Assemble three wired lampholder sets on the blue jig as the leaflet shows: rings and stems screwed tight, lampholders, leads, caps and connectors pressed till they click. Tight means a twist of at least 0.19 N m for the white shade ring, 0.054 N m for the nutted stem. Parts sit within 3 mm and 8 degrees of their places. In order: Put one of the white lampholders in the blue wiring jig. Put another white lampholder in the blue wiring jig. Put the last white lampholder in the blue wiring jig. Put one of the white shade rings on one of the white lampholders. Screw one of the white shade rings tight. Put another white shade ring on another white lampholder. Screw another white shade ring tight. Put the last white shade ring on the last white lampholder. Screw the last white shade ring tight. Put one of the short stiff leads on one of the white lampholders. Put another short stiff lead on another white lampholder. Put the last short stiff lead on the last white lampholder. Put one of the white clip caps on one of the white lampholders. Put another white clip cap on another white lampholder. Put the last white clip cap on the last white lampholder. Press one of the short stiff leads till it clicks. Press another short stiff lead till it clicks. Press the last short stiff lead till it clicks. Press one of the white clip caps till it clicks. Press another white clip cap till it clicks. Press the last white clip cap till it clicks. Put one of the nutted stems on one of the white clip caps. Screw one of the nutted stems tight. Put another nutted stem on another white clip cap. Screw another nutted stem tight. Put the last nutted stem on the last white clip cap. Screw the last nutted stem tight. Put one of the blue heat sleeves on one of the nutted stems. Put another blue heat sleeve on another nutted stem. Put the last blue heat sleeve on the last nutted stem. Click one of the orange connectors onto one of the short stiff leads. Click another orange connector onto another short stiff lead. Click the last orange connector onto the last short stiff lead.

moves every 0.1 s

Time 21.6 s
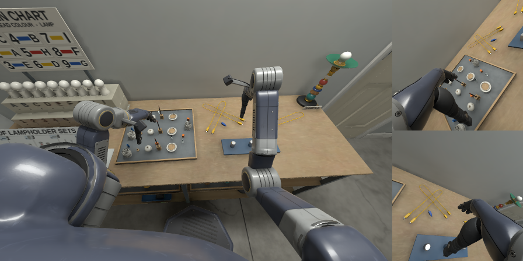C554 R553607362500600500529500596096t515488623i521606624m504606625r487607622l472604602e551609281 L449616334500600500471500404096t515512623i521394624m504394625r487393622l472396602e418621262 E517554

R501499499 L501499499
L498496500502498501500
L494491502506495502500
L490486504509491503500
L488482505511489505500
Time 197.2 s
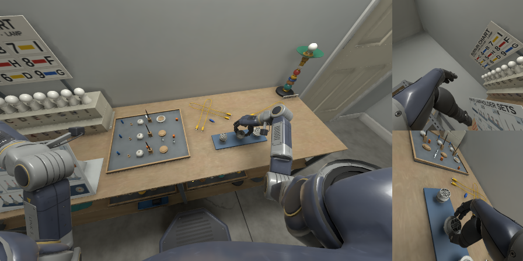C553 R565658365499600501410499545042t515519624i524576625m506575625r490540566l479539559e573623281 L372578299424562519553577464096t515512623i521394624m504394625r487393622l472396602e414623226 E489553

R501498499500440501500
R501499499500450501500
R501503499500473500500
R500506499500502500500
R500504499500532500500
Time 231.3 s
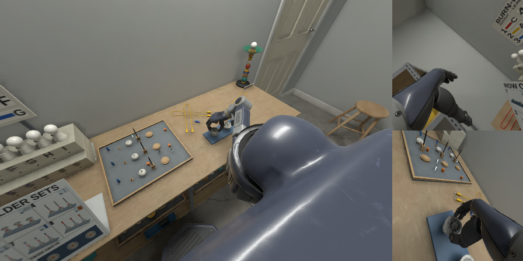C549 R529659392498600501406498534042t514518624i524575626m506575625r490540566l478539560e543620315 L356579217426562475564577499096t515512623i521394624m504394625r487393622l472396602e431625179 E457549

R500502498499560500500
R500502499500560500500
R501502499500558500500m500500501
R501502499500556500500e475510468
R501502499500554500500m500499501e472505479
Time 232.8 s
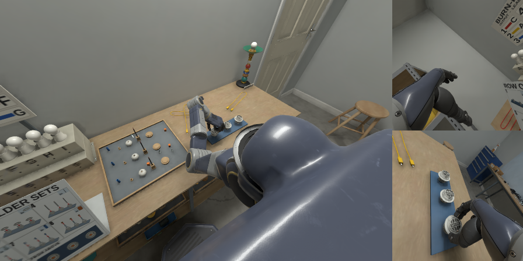C549 R529660392503600500600497499043t516518624i524575626m506576626r490540566l478539560e505617313 L356579217426562475564577499096t515512623i521394624m504394625r487393622l472396602e432625179 E457549

hold
Rt499501500m499496499
hold
hold
R500497500t499500500m500498500
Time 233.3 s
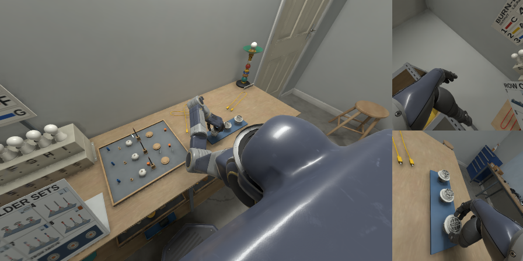C549 R529660392502600499600498499041t515519624i524575626m506574625r490540566l478539560e505617313 L356579217426562475564576499096t515512623i521394624m504394625r487393622l472396602e432625179 E457549

R500493500501497500500
R501494500501476500500
R501497499500453501500m501502500
R501498498500442500500
R501498498501441500500
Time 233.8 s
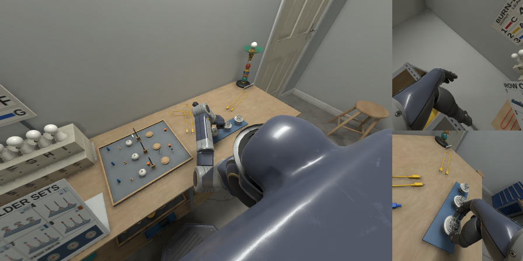C549 R529658392502600500577499563041t515519624i524575626m506574625r490540566l479539560e512626300 L357579216426562475564576499096t515512623i521394624m504394625r487393622l472396602e432625179 E457549

R501499499501442500500m500501500
R501499500501443500500e533511480
R501499500501445501500e535507491
R501500499500447501500e532502502
R501500500500447501500e530498512
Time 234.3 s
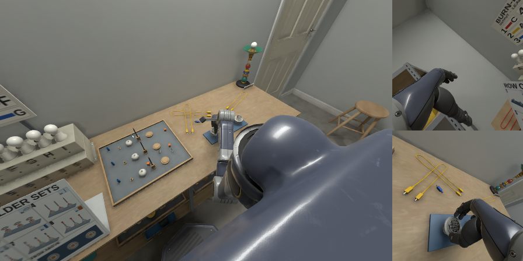C549 R529658391500600501485499599041t515519624i524575626m506575625r490540566l479539560e528631292 L356579217426562475564576499096t515512623i521394624m504394625r487393622l472396602e431625179 E457549

R502500500500447501500
R503500500500445501500e523489532
R501499500500442501500
R503499500500441501500
R502499500500441501500
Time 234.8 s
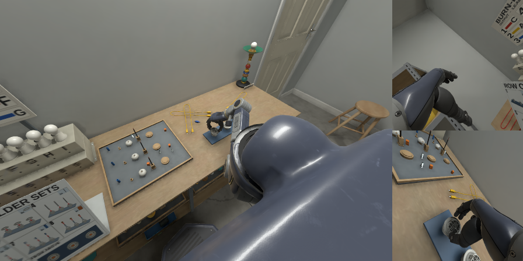C549 R529658392499600501406499534041t515519624i524575626m506575625r490540566l479539560e541624310 L356579217426562475564577499096t515512623i521394624m504394625r487393622l472396602e431625179 E457549

R502500499500452501500
R502503498499475501500
R501506498499504500500
R500504499500534500500
R500502498500553500500t501500500
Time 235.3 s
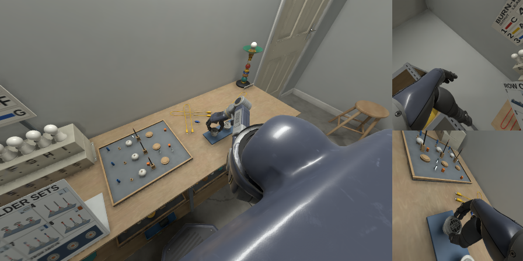C549 R529660392498600501406498534042t514518624i524575626m506575625r490540566l479539560e543620316 L356579217426562475564577499096t515512623i521394624m504394625r487393622l472396602e432625179 E457549

R500502498500560500500m500501501
R500502499500560500500t502501500
R501502499500556500500
R501502499500554500500
R501502499500553500500t502501500e479506478
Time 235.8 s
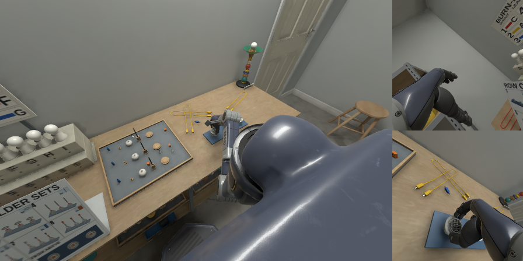C549 R529660392499600502483498598042t515518624i524575626m507576625r490540566l479539560e533631293 L356580217426562475564576499096t515512623i521394624m504394625r487393622l472396602e432625179 E457549

R501502499500553500500m499499501e473502489
R501502499500552500500
R501502499499551500500
R502503499499553500500t499500500m499497500
R501503499499557500500t499500500
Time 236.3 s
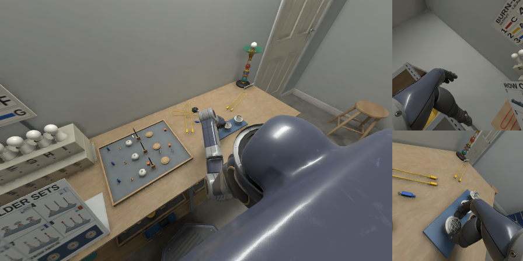C549 R529660392501600502572498570042t516519624i524575626m506577626r490540566l479539560e522630295 L356579217426562475564576499096t515512623i521394624m504394625r487393622l472396602e432625179 E457549

R501503498499560500500
R501503498499561500500m500496500
R500500498499549500500
R500496498499525500500
R501494499500497500500
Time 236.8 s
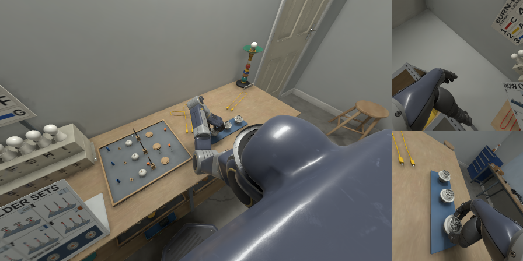C549 R529659391502600500600498501041t515518624i524575626m506574626r490540566l479539560e511619313 L356579216426562475564576499096t515512623i521394624m504394625r487393622l472396602e432625178 E457549

R501494499500467500500m500498499
R500497498500448500500m501501499
R501499498500441500500
R501499499500441500500m500502500
R501499500501444500500
